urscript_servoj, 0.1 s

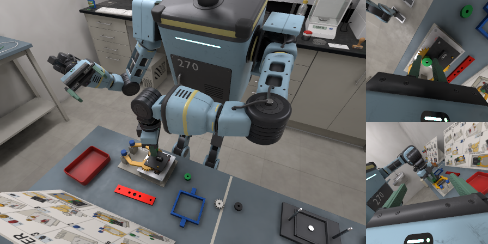R joints 30 22 30 114 -70 98 -23, 401 -288 231, 25 97 -7, 88 -26 -40, 110. L joints 103 12 -95 96 -96 85 -159, 429 -13 74, 0 0 -100, 90 44 0, 28. Torso joints 468. Base. Camera 750 276 618, -63 -34 -70, -48 88 1
servoj([0.5244, 0.3810, 0.5173, 1.9812, -1.2267, 1.7140, -0.4012]) # right
rq_move(0) # right
servoj([1.7981, 0.2016, -1.6534, 1.6737, -1.6790, 1.4792, -2.7719]) # left
rq_move(190) # left
set_torso([0.468])
set_base([0.000, 0.000, 0.0000])

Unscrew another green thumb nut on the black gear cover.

servoj([1.8002, 0.2010, -1.6557, 1.6734, -1.6772, 1.4770, -2.8674]) # left
